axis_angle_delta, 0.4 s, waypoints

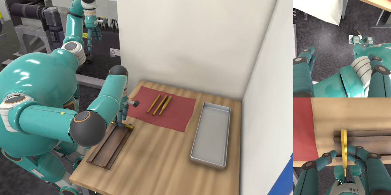R 391 -51 923, 0 -1 -100, -21 -98 0, 25, tips 0 -22 145, 12 20 146, -12 19 146. L 170 329 1111, 0 -1 -100, 0 -100 1, 126, tips 0 75 145, 12 -74 147, -12 -74 147. Base. Camera 577 -738 1583, -9 79 -60, 99 12 1

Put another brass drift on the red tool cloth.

right position: -0.3 0.1 -1.4; rotation: 0.80 0.55 0.22 0.1; gripper: 1.8; thumb: 0.0 0.6 0.0; index: 0.0 -0.2 0.0; middle: 0.0 -0.1 0.0
left position: 0.0 0.0 0.0; rotation: 1.00 0.00 0.07 0.5
base: 0.0 0.0 0.0
